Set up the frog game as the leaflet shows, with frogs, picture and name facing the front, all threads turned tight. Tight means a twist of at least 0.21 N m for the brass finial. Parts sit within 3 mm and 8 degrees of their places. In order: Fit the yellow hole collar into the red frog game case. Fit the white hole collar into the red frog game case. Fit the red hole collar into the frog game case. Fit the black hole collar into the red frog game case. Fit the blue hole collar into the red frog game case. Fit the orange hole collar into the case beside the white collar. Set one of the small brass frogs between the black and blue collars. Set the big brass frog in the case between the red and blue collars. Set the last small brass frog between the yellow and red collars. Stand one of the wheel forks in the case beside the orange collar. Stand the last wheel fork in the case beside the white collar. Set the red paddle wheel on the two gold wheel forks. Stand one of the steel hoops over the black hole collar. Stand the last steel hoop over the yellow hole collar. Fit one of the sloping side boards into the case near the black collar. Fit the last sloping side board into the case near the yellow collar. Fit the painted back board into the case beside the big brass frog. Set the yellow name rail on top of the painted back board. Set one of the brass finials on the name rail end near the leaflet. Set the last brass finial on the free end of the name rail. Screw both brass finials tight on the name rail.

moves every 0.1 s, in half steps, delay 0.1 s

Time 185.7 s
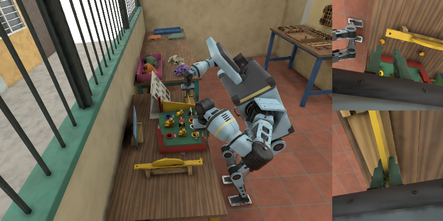C536 R526753650498600501401498489007e598680676 L535696445500600500400500496022e582672392

R500442500
R500452500
R500466500
R500482500
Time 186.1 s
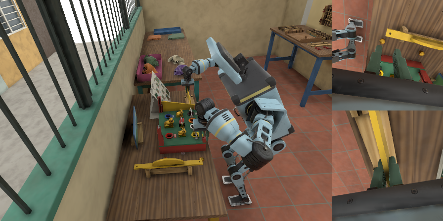C536 R527743650498600501401498489007e600682677 L535696445500600500400500496022e582672392

hold
hold
hold
R500474500
R500444500
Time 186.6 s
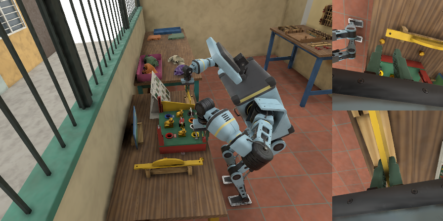C536 R526742650498600501401499489007e599682677 L535696445500600500400500496022e582672392

R502420498
R502406498
R500400500
R500398500
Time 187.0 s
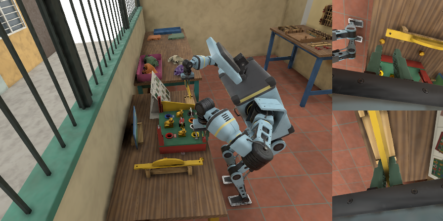C536 R527723650498600501401498489007e599678677 L535696445500600500400500496022e582672392

R500398500500500500500
R500400500e490456494
R500406500e488458493
R500416500e488456491
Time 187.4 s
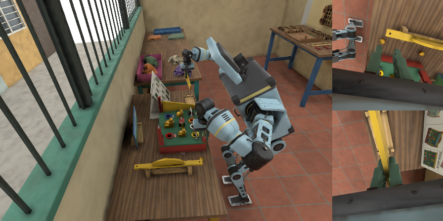C536 R527701650498600501401498489007e596669675 L535696445500600500400500496022e582672392

R500434500e490460490
R500454500
R500478500
hold
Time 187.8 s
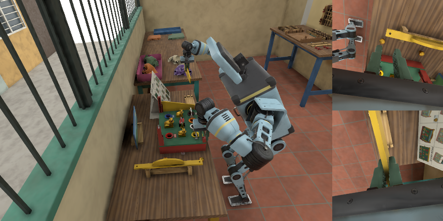C536 R527689650498600501401498489007e595663674 L535696445500600500400500496022e582672392

R500498500
hold
B500500501
B502503507
B505508519
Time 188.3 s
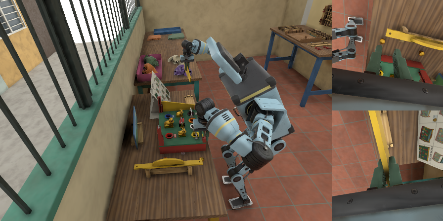C536 R526688649498600501401498489007e594662673 L535696445500600500400500496022e583672392

B509514533
B512519545
B514524555
B516528564
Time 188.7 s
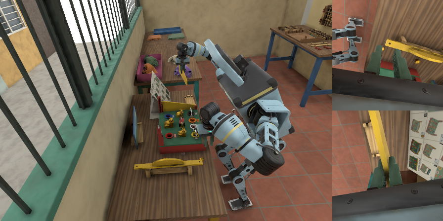C536 R513688634498600501402498480007e579662664 L540696431500600500401500487022e592672383

B517530570
B518531573
B518532574
B518531572
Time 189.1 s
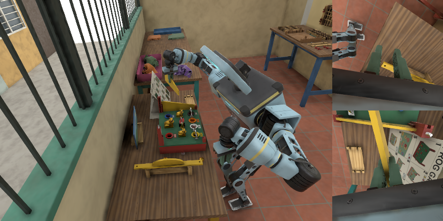C536 R488688594498600501408499460007e547662637 L556696401500600500406500467022e618672365

B516529567
B515526560
B513522551
B510517541
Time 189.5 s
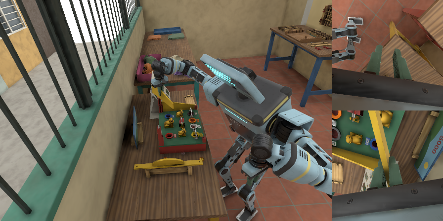C536 R473688550498600501418499442007e521662604 L579696375500600500414500448022e646672352

B507511528
B503506514
hold
hold
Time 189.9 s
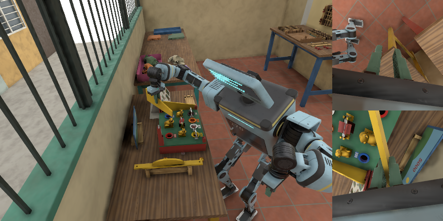C536 R469688530498600500424499435007e512662588 L590697365500600500419500441022e659672349

hold
hold
hold
hold
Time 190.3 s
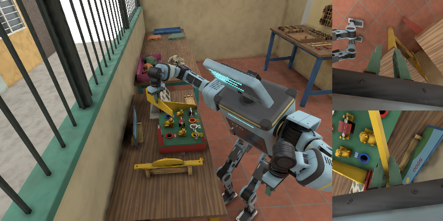C536 R469688530498600500424498435007e512662589 L590696365500600500419500441022e659672349

hold
E497500
E479501
E449502
